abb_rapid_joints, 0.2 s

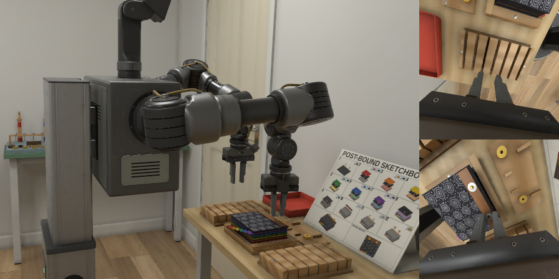R joints 98 4 -111 90 -69 8 102, 516 -47 90, 0 0 -100, 96 -27 0, 16. L joints 107 28 -119 107 -66 9 76, 510 217 128, 0 0 -100, -100 1 0, 26. Torso joints 737. Base. Camera -238 -1144 544, 41 89 -17, 91 -41 3
T_ROB_R: MoveAbsJ [97.5,4.3,-111.3,90.0,-69.3,7.5,101.5], vmax, fine, tool0;
T_ROB_R: g_MoveTo 16.3;
T_ROB_L: MoveAbsJ [107.1,27.7,-119.0,106.6,-65.7,8.9,76.2], vmax, fine, tool0;
T_ROB_L: g_MoveTo 25.9;
Set_torso [737.2];
Set_base [0.0,0.0,0.0];

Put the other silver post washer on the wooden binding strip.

T_ROB_R: MoveAbsJ [97.5,5.0,-111.3,90.9,-69.3,7.1,101.7], vmax, fine, tool0;
T_ROB_R: g_MoveTo 13.1;
T_ROB_L: MoveAbsJ [107.1,27.6,-119.0,106.6,-65.7,8.9,76.3], vmax, fine, tool0;
